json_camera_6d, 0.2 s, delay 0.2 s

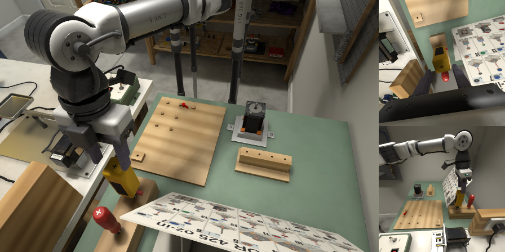R -148 63 426, 3 75 67, 96 17 -23, 50. Base. Camera 612, -7 -62 -78
{"arm": {"position": [-0.148, 0.063, 0.426], "rotation": [0.284, -0.644, 0.711, 0.958, 0.171, -0.228], "gripper": 0.050}, "base": [0.000, 0.000, 0.000]}

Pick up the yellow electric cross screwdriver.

{"arm": {"position": [-0.143, 0.100, 0.471], "rotation": [0.284, -0.643, 0.711, 0.958, 0.172, -0.228], "gripper": 0.050}, "base": [0.000, 0.000, 0.000]}
